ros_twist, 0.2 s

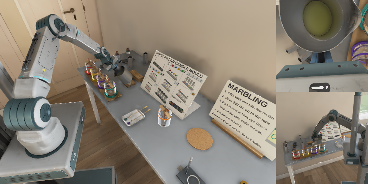R 348 624 125, 42 34 -84, -73 -43 -53, 14. Base. Camera 411 -413 784, 6 76 -65, 99 -10 -2

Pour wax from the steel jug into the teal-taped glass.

twist: {linear: {x: 0.000, y: 0.000, z: 0.000}, angular: {x: 0.00, y: 0.00, z: 0.00}}
gripper: {position: 0.000}
cmd_vel: {linear: {x: 0.000, y: 0.000}, angular: {z: 0.00}}
